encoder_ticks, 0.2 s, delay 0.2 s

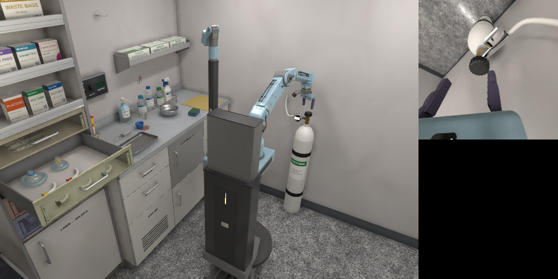R joints 1 57 -17 53 -9 80 -8, 740 -101 1017, 5 -3 -100, 50 87 0, 72. Torso joints 580. Base. Camera -1270 -570 1840, 73 47 -50, 54 -84 -1
2064,2701,1856,2654,1948,2963,1956,72,580,0,0,2048

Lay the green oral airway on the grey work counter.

2014,2542,1910,2882,1923,2876,1739,72,580,0,0,2048
